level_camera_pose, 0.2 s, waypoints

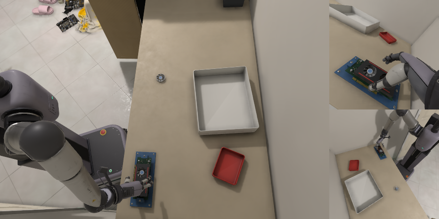R -191 866 87, 3 90 42, 100 0 -6, 75, tips 13 -4 105, 20 82 105, 5 84 105, -9 34 55. Base. Camera 948, -9 91 40, 99 10 0
R452717272503590542600500494075t500500500i500500500m500500500r500500500 B500500500

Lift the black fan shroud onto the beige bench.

R453725272503591542600500494073t500501500i500501500m500498500r501499500
